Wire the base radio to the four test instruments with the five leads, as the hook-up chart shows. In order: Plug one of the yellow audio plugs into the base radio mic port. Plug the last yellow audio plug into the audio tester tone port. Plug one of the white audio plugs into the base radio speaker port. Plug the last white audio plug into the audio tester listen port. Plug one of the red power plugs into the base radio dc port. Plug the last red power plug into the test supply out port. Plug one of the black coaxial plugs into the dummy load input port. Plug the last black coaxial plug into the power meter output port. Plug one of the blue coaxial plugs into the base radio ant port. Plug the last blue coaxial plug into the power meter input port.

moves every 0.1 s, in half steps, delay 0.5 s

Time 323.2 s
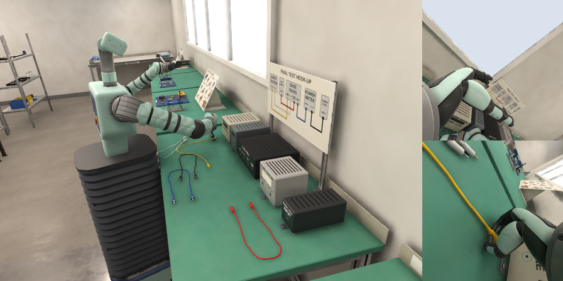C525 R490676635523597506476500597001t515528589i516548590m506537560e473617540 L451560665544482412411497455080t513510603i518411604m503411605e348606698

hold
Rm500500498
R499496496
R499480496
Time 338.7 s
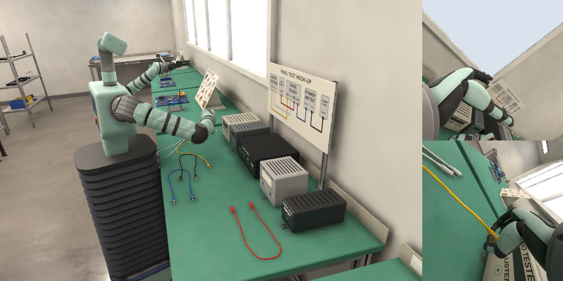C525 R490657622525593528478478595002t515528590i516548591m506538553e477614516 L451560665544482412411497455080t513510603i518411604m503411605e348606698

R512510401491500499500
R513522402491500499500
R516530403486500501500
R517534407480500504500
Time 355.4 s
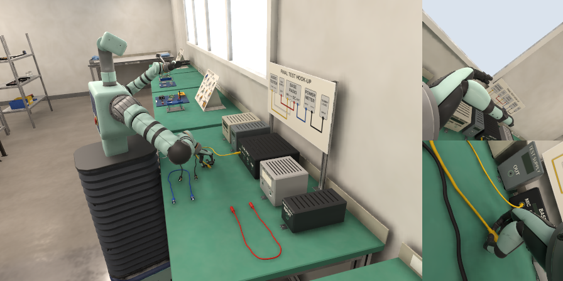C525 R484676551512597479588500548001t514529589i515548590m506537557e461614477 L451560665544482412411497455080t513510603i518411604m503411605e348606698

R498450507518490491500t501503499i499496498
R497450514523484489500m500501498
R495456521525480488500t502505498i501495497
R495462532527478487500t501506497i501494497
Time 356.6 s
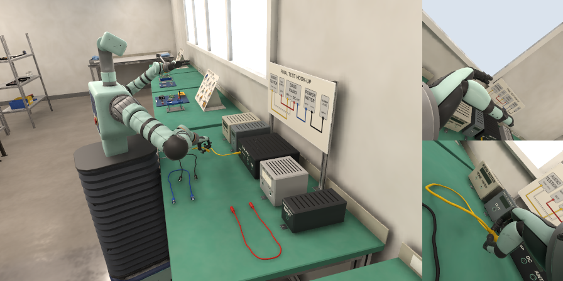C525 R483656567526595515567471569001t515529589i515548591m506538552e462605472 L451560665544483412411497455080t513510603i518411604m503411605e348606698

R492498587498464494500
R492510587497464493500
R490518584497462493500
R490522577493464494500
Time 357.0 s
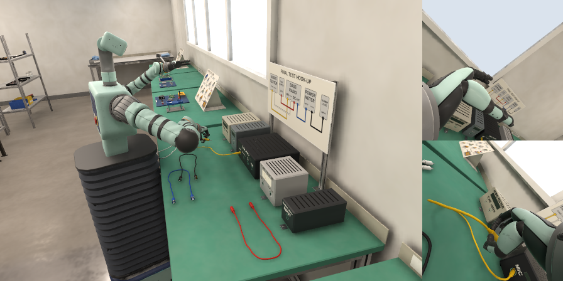C525 R482651586525595520544471585001t514529589i517548591m506538552e471605485 L451560665544482412411497455080t513510603i518411604m503411605e348606698

R493522569484468493500e529470590
R495522562478472494500e527454597
R495522558474474495500
R497520557474474495500
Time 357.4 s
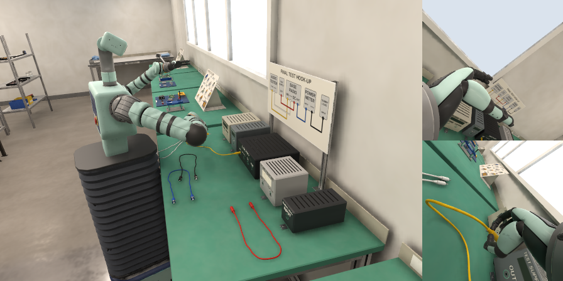C525 R480653606523594524517471594001t514529590i517548591m506538552e478606501 L451560665544482412411497455080t513510603i518411604m503411605e348606698

R501520558477472496500t503509496i500490494
R505516552482478498500
R509512544488488498500
R507508529
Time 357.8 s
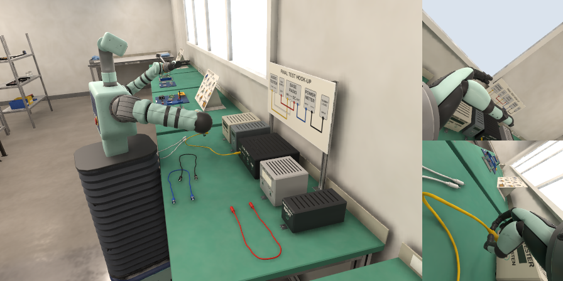C525 R479659620523596515494486599001t514529590i517548591m506538552e483598521 L451560665544482412411497455080t513510603i518411604m503411605e348606698

R504504516500498500500
R501502504t503508497i500492495
R500500500t502505499i499494497
Rt502504499i499496498
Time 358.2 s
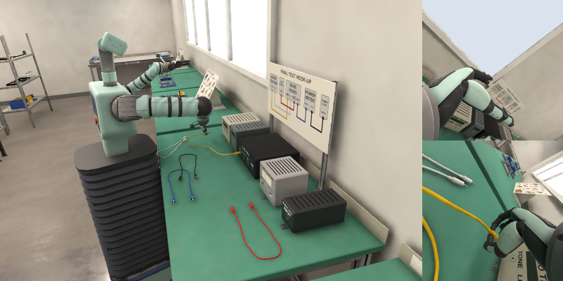C525 R481664632523597505478500598001t514529590i517548591m506538552e482589541 L451560666544482412411497455080t513510603i518411604m503411605e348606698

hold
hold
hold
hold
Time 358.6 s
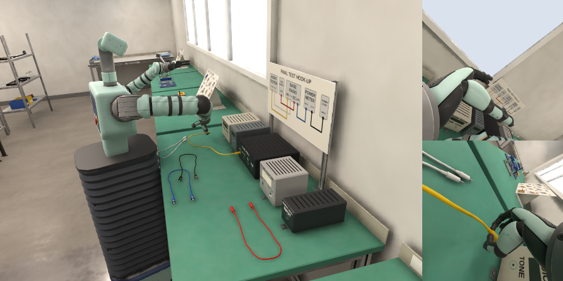C525 R482665634523597505477500597001t515529590i516548591m506538552e481590544 L451560665544482412411497455080t513510603i518411604m503411605e348606698

hold
hold
hold
R499496496
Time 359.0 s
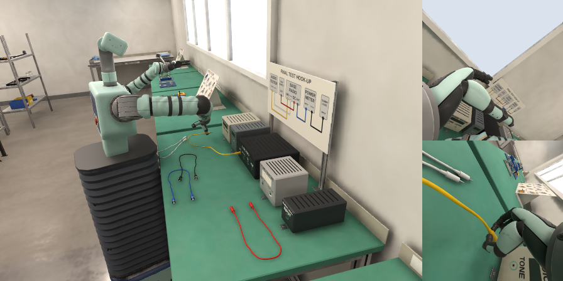C525 R482665635523597505477500597002t516528591i515548591m506538552e481590544 L451560665544482412411497455080t513510603i518411604m503411605e348606698

hold
R499498496
R499498496
R501498497
R520498501499498498500
R540498508501494497500
R556498512501490497500t500505498
R565500513501490497500t500506497i501494497
R556498510501492497500t500508497i501493496
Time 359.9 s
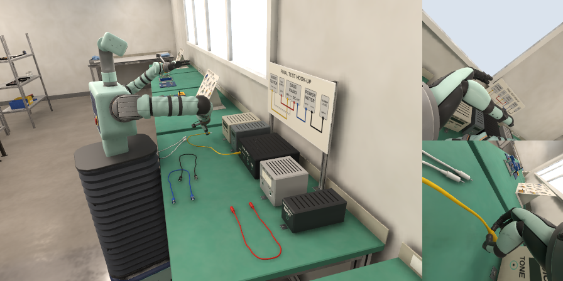C525 R482665634523597505477500597002t516528591i515548591m506538552e481590544 L451560665544482412411497455080t513510603i518411604m503411605e348606698

R541498505501496497500t501509496i502492495
R522498502i502491495
R509496501t501510495i502490494
Rt501508496i501491495
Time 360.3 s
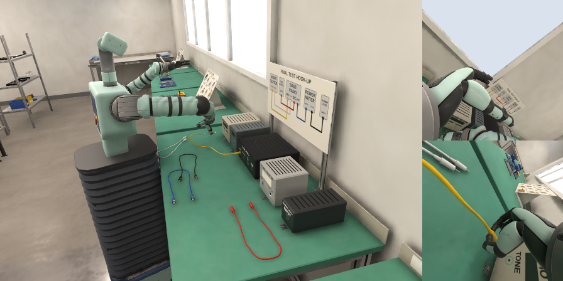C525 R492665637524597506472501596002t516528591i515548591m506538552e480594546 L451560665544482412411497455080t513510603i518411604m503411605e348606698

Rt501505498i500494497
Rt501504499i501495498
hold
hold
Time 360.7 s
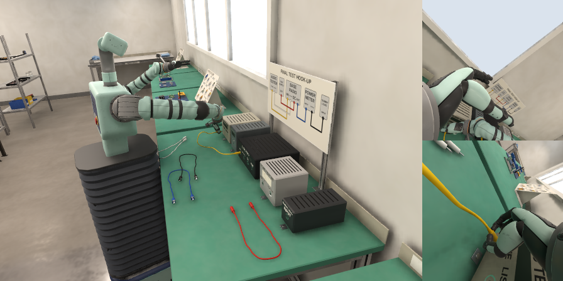C525 R500666638525597507470501595001t515529590i516548591m506538552e478598548 L451560665544482412411497455080t513510603i518411604m503411605e348606698

hold
hold
hold
hold
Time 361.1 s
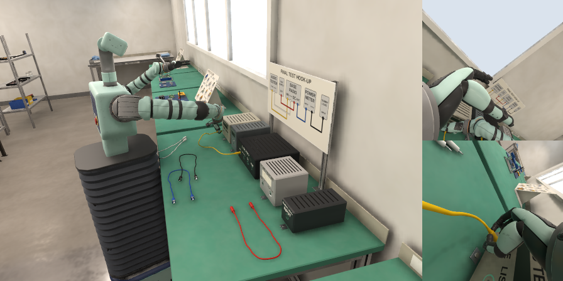C525 R500666639525597507470501595002t515528591i516548591m506538552e478598548 L451560665544482412411497455080t513510603i518411604m503411605e348606698

R499496496500506500500
R500496494500512500500
R500494496502510499500
R501494497
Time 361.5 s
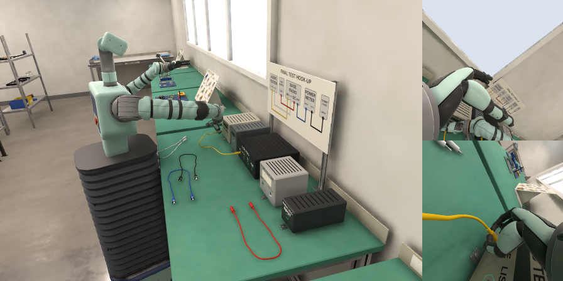C525 R500666639525597507470501595002t515528591i516548591m506538552e478598548 L451560665544482412411497455080t513510603i518411604m503411605e348606698

R504496499
R504498499
R504498499
R504496499
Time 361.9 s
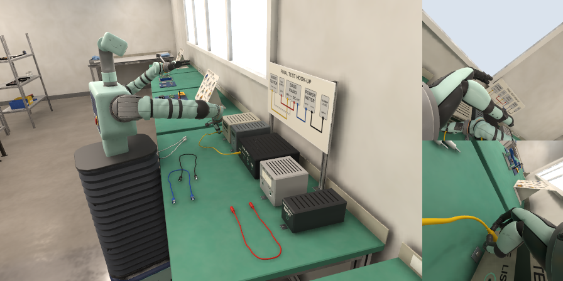C525 R500666638526596506475500597002t515528591i516548591m506538552e479596548 L451560665544482412411497455080t513510603i518411604m503411605e348606698

R502496499500500500500
R501496497
R504496499
R506496498
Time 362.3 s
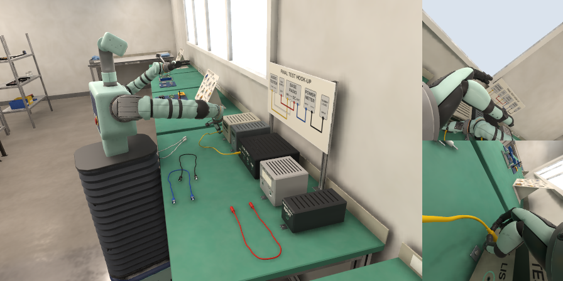C525 R501666638526596506476500597002t515528591i516548591m506538552e478597548 L451560665544482412411497455080t513510603i518411604m503411605e348606698

hold
Rt500506497i500494496
Rt501507497i501493496
Rt500508496i501492495
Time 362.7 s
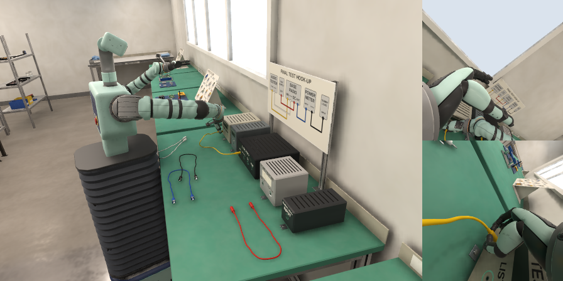C525 R502666639525597506475500597002t515528591i516548591m506538552e478597549 L451560665544482412411497455080t513510603i518411604m503411605e348606698

R503498497t501511495i502490494
R505498496t502517491i503485490m500500501
R507500495t502518490i504484488
R509498494i504483488
